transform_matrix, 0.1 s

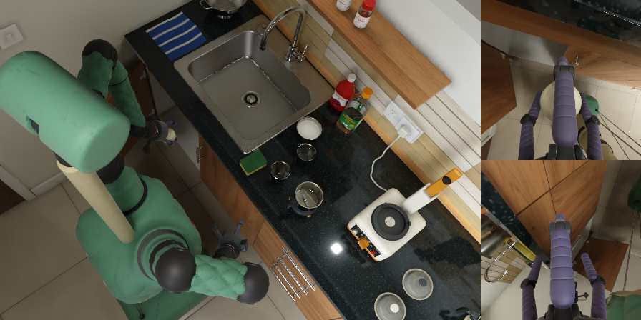R 313 -164 883, 61 36 -70, -61 -35 -71, 84. L 345 345 851, 55 3 -84, 58 -74 35, 72. Camera -5 -418 2508, 28 27 -92, 80 -60 7
right matrix: 0.504 -0.608 0.614 0.313 -0.864 -0.354 0.358 -0.164 0.000 -0.710 -0.704 0.883; gripper: 0.084
left matrix: 0.606 0.577 0.548 0.345 0.675 -0.737 0.030 0.345 0.421 0.351 -0.836 0.851; gripper: 0.072

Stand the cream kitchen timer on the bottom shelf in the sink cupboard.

right matrix: 0.501 -0.610 0.614 0.313 -0.865 -0.355 0.354 -0.165 0.002 -0.709 -0.706 0.883
left matrix: 0.623 0.585 0.519 0.347 0.661 -0.749 0.051 0.369 0.418 0.311 -0.853 0.792; gripper: 0.063
